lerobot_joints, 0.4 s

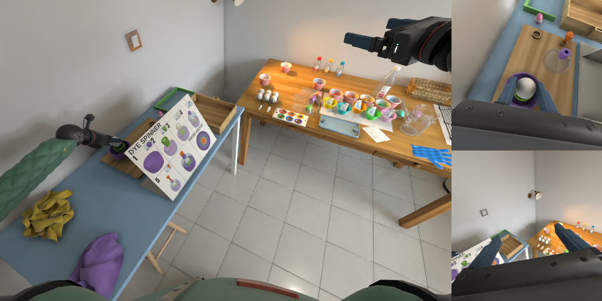R joints 16 83 0 142 40 -42 -131, 635 -342 641, 93 32 -16, 34 -93 14, 110. L joints 9 57 -16 97 -118 49 -7, 779 546 123, 62 -23 -75, -34 -94 0, 41. Torso joints 849. Base. Head 0 50. Camera 136 0 804, 64 0 -77, 0 -100 0
{"right_j1.pos": 15.6, "right_j2.pos": 83.4, "right_j3.pos": -0.2, "right_j4.pos": 142.5, "right_j5.pos": 40.0, "right_j6.pos": -42.3, "right_j7.pos": -131.5, "right_grip.pos": 100, "left_j1.pos": 9.1, "left_j2.pos": 56.9, "left_j3.pos": -15.7, "left_j4.pos": 97.4, "left_j5.pos": -118.4, "left_j6.pos": 48.6, "left_j7.pos": -6.9, "left_grip.pos": 37, "t1.pos": 848.8, "forward.pos": 0.0, "left.pos": 0.0, "turn_left.pos": 0.0, "pan.pos": -0.1, "tilt.pos": 49.8}

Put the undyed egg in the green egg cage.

{"right_j1.pos": 15.6, "right_j2.pos": 83.4, "right_j3.pos": -0.3, "right_j4.pos": 142.5, "right_j5.pos": 40.0, "right_j6.pos": -42.3, "right_j7.pos": -131.5, "right_grip.pos": 100, "left_j1.pos": 8.9, "left_j2.pos": 56.3, "left_j3.pos": -16.1, "left_j4.pos": 96.5, "left_j5.pos": -118.6, "left_j6.pos": 47.8, "left_j7.pos": -7.6, "left_grip.pos": 32, "t1.pos": 848.8, "forward.pos": 0.1, "left.pos": 0.0, "turn_left.pos": 0.0, "pan.pos": -0.1, "tilt.pos": 49.7}
